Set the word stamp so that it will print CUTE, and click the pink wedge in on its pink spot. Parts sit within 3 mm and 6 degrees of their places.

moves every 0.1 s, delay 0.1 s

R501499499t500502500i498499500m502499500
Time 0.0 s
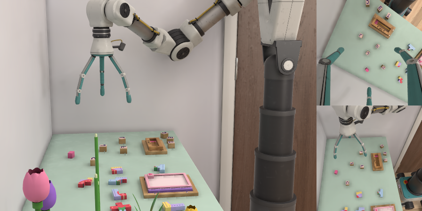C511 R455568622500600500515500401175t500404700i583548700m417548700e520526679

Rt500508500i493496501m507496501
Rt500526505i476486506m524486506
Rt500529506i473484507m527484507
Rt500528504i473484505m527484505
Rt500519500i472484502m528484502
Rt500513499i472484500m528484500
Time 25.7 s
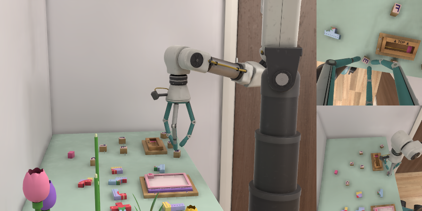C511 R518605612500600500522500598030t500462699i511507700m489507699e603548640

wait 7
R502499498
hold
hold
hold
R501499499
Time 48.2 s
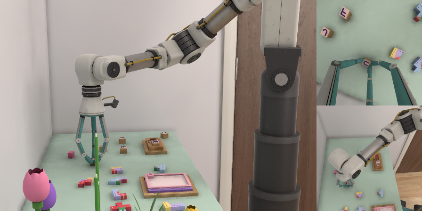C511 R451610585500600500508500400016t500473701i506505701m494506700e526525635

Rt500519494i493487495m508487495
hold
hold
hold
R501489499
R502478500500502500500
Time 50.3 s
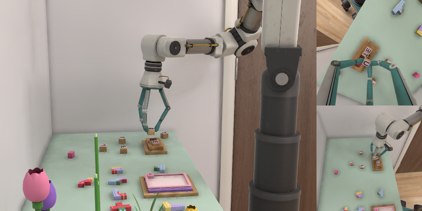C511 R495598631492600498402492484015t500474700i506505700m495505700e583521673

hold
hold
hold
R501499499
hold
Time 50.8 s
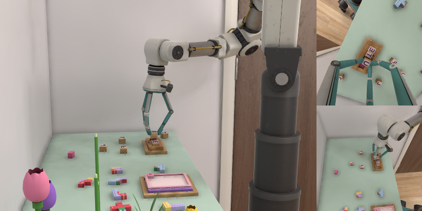C511 R496600633492600499401492488015t500474700i506505700m495505700e583521672

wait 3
R501503499499501501500
R501507500499502501500
R502510500
R501510500500501501500
R503508499
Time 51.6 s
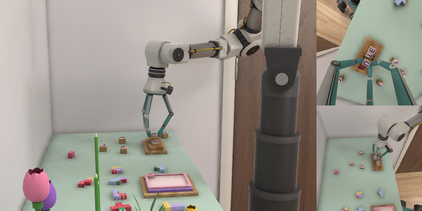C511 R496603633491600499401491490015t500474700i506505700m495505700e585522672

R503505498500500500500
R502504497501500497500
R499504496501500494500
R498505495501500493500
R498505495501500493500
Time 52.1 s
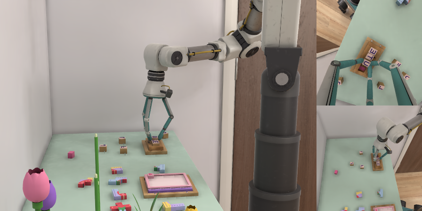C511 R496605632495600499401495489015t500474700i506505700m495506700e582524670

R499503496
hold
hold
hold
Rt500485500i505503500m495503500
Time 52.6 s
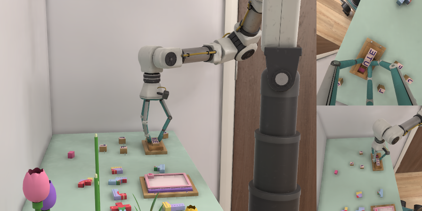C511 R496606632499600500401499489015t500474700i506505700m495505700e579525669

Rt500481499i509505500m492505500
Rt500481499i512507500m488507500
Ri506504500m494504500
Rt500502501i499499500m500499500
Rt500507501i495496500m504496500
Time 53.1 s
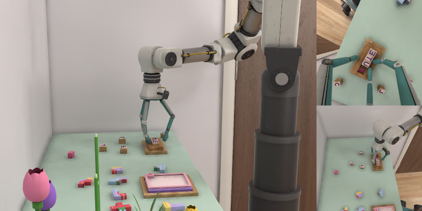C511 R496606632499600500401499489042t500455699i515511700m485511700e579525669

hold
Rt500504500m502497500
hold
hold
Ri500499500
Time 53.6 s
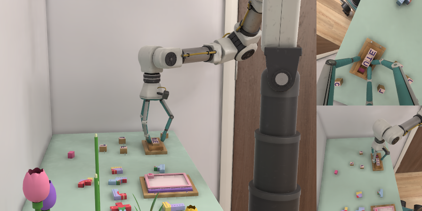C511 R496606632499600500401499489031t500462700i511507700m489507700e579525669

Rm500499499
Rm500498499
hold
hold
R499488499
R498479500500502500500
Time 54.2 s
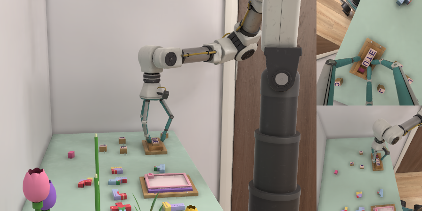C511 R496606632499600500401499489030t500462700i511507700m489506699e579525669

R499474506500514500500m500499501
R504477513500528500500m500501501
R509483520500543500500
R512489525500552500500m500501500
R513493528500558500500
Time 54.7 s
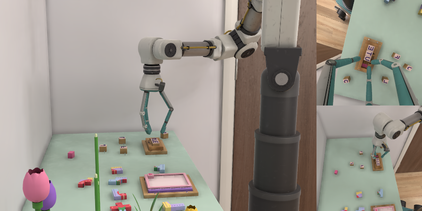C511 R497598636499600500402499521030t500462700i511507700m489506700e583523671

R513496529500561500500
R514498530500562500500e523501499
R514499530500562499500
R514500530500562499500
R514501529500562500500
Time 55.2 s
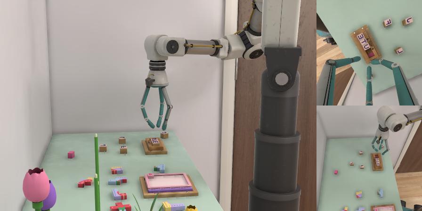C511 R502597648500600500451500587030t500462700i511507700m488506700e592525670

R514502529501562500500
R515503530501562500500
R515506530500562500500
R514508529500561500500
R513511526500556500500e512517481
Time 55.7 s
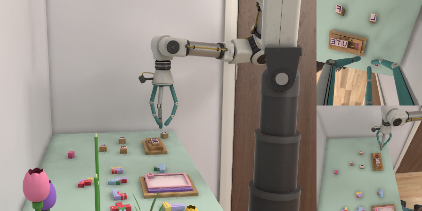C511 R507599661500600500534500594030t500462700i511507700m488506700e599531663

R511512522501548499500
R509513516501534499500
R505512509501522500500
R503508504
hold
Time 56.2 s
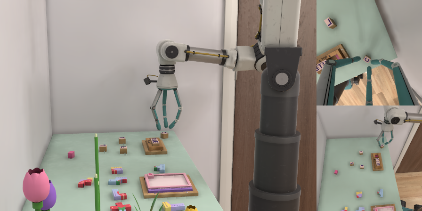C511 R510604668500600500578500562030t500462700i511507700m488506700e601536657

hold
hold
hold
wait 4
R501505499500501500500
R501511498
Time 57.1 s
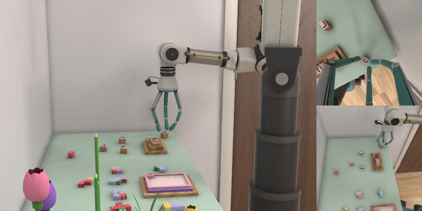C511 R511605669500600500580500560030t500462700i511507700m488506700e602536657

R501514498
R501511498
R501507499
hold
R501500499
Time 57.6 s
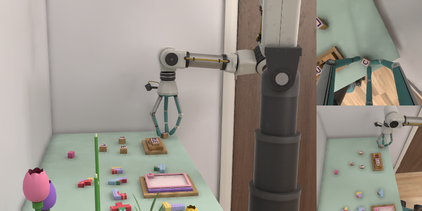C511 R511610669500600500580500560030t500462700i511507700m488506700e602537656

hold
hold
Rt500514500i494497500m506497500
hold
hold
Rt500507499i497497499m504497499
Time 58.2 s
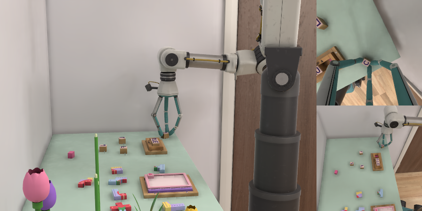C511 R511610669500600500580500560018t500472700i507506701m493506700e602537656

Rt500510499i496494498m505494498
Rt500513498i494492497m506492497
Rt500515497i493490495m507490496
Rt500517495i492488494m507488495
Rt500519494i492487493m508486494
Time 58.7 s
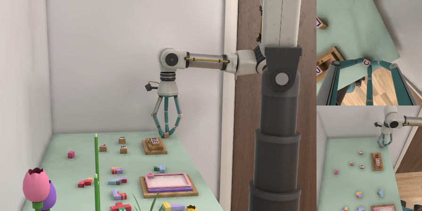C511 R511610669500600500580500560014t500473701i505505699m495505700e602537656

hold
hold
hold
R500488499
R500477498500498500500
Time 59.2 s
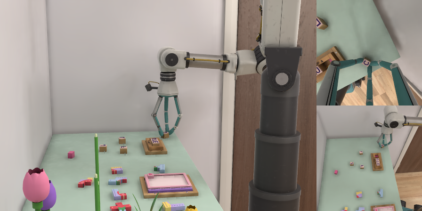C511 R511609669500600500580500560014t500473700i505504698m495504699e602537656

R497468493500486500500
R494467487501472499500e495482522
R491472480501457499500e491477527
R489478476502447499500
R488484474502441499500
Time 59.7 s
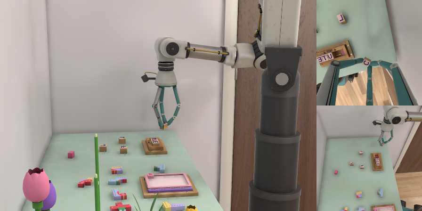C511 R508598664501600502551498586014t500473700i505504698m495504699e599531663

R488488473502439499500
R488491473502438499500
R488493473501438500500
R489495473501438500500
R489496473501438501500
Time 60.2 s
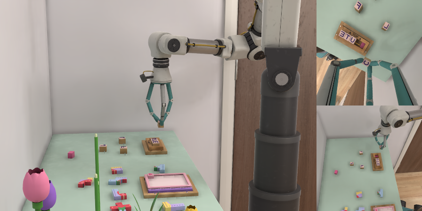C511 R503595654499600504468495595014t500473700i505504698m495504699e593524671

R489498473501437501500
R488500474501437502500
R488502474501437502500
R488504475501439502500
R490506477501445502500
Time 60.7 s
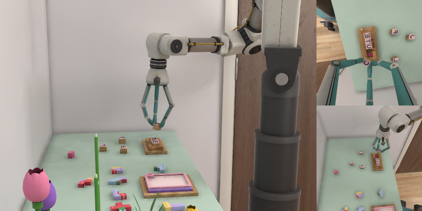C511 R498596643494600503407493536014t500473700i505504698m495504699e588519674

R492508480500453502500
R494509485500465501500
R496509490499477501500
R498507494500487501500
hold
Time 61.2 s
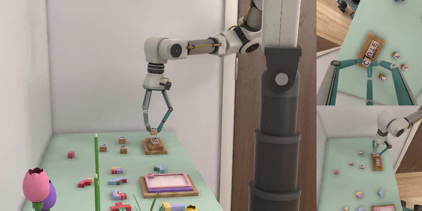C511 R495599638492600499401491489014t500473700i505504698m495504699e585519674

R500500498500498500500
hold
hold
R501499499
hold
hold
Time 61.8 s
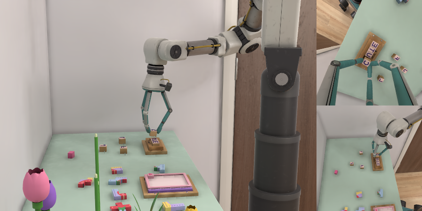C511 R495600638492600499401492488014t500473700i505504698m495504699e585519674

hold
R501503499503501499500
R501507499505501499500
R501510499505501499500
R501510499
R502507499
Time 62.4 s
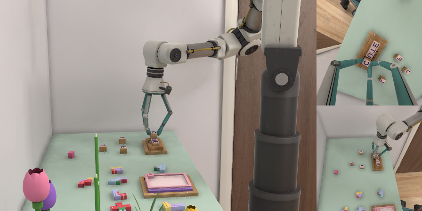C511 R495603638493600503401493488014t500473700i505504698m495504699e583521672

R503505499501500499500
R501504497501500497500
R499504496501500494500
R498505495501500493500t500504499i501497502m499497500
R498505495501500493500t500506499i501496503m498496501
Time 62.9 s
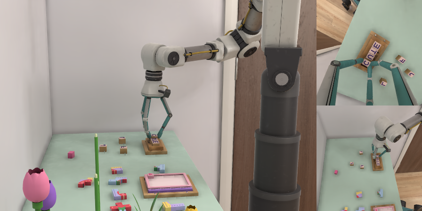C511 R495605637498600504401498488015t500473700i505505699m495505699e580523670

R499503496t500508498i501494504m497494501
Rt500512498i501492502m498492501
Rt500514497i500490499m499490499
Rt500517496i501489496m500489497
hold
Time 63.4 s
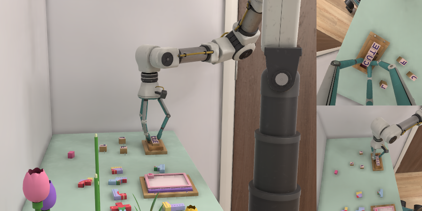C511 R495606637501600505401502488016t500473700i506505702m494505701e577525669

hold
Rt500481499i507504501m493504501
Ri510506503m489506502
Rt500480499i513508503m486508502
Rt500493500i512508504m495503501
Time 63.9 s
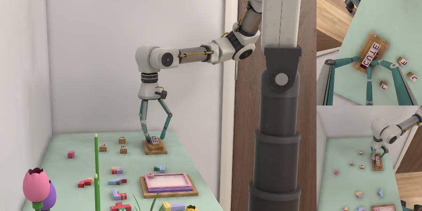C511 R495606637502600505401502488039t500455699i511508701m484510702e578525669

Rt500503500i510507504m504498499
Rt500506501i506505504m508496499
Rt500506501i501502504
Ri497499503
Ri494497501
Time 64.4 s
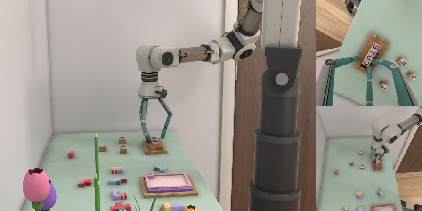C511 R495605637501600505401502488033t500459700i512509704m489508701e577524669

Ri492496498
Ri492496495
Ri497499496
Ri503501496
Ri507502498
